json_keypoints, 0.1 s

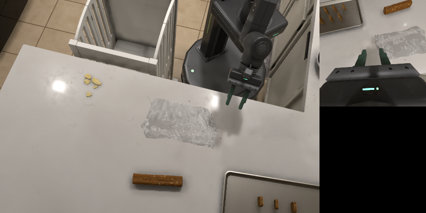R 424 -419 133, 45 -55 -70, -75 -66 3, 38. Camera 662 -863 1212, -32 17 -93, 50 87 -1
{"arm": {"points": [369.9, -353.1, 217.4, 445.5, -400.1, 131.9, 401.8, -438.2, 133.8]}}

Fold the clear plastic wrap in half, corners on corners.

{"arm": {"points": [369.0, -377.5, 208.3, 446.0, -417.3, 120.4, 405.1, -458.3, 122.3]}}
